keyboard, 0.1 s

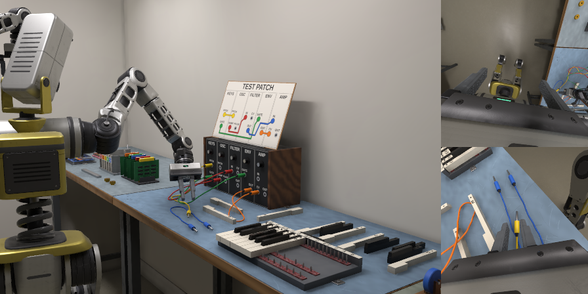R -112 432 1632, 14 76 -63, -98 0 -21, 24. L -675 32 1682, 0 100 0, 92 0 39, 110. Base. Camera 495, 0 16 99, 100 0 0

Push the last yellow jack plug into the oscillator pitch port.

R> f8 s10 x1
